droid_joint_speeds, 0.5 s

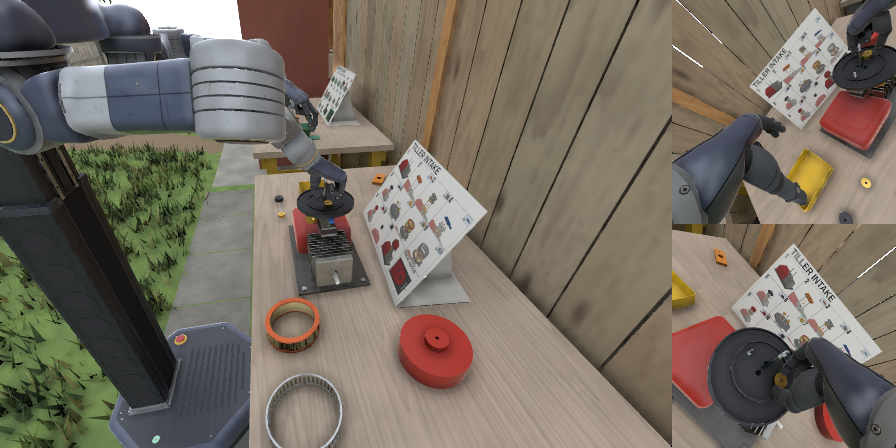R joints 23 94 -111 99 51 -56 80, 504 -25 219, -1 -1 -100, 97 25 -1, 8, tips 16 31 124, 15 64 125, 6 44 69, -9 40 61, -21 40 55. L joints 83 96 -90 107 96 -51 -2, 464 310 322, 0 0 -100, -91 42 0, 94, tips 15 7 124, 24 -102 125, 6 -101 125, -10 -40 66, -21 -39 59. Torso joints 631. Base. Camera 380 -688 606, 18 81 -56, 98 -21 1

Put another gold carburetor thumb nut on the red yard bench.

[0.11, 0.24, -0.28, -0.22, 1.21, 0.99, -1.94, 0.88, -0.001, -0.033, 0.009, -0.005, 0.036, 0.011, 0.000, 0.000, 0.001, 0.000, 0.000, 0.001, 0.000, 0.001, 0.002, 0.00, 0.00, -0.01, 0.00, -0.01, 0.01, 0.01, 0.03, 0.000, 0.000, 0.000, 0.000, 0.000, 0.000, 0.000, 0.000, 0.000, 0.000, 0.000, 0.000, 0.000, 0.000, 0.000, 0.002, 0.000, 0.000, 0.000]
